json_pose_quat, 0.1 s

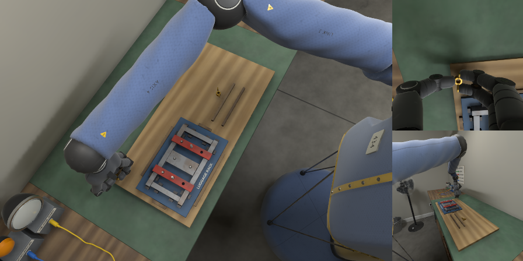R 831 213 42, 0 0 -100, -34 -94 0, 5, tips 0 -16 158, 15 12 160, -15 11 160. Base. Camera 470 322 992, 16 -33 -93, -95 -32 -5
{"arm": {"position": [0.831, 0.213, 0.042], "rotation": [0.002, 0.985, -0.172, 0.000], "gripper": 0.005, "thumb": [0.000, -0.016, 0.158], "index": [0.015, 0.012, 0.160], "middle": [-0.015, 0.011, 0.160]}, "base": [0.000, 0.000, 0.000]}

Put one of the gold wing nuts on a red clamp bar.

{"arm": {"position": [0.828, 0.212, 0.045], "rotation": [0.002, 0.987, -0.161, -0.001], "gripper": 0.000, "thumb": [0.000, -0.008, 0.154], "index": [0.015, 0.005, 0.156], "middle": [-0.015, 0.004, 0.156]}}
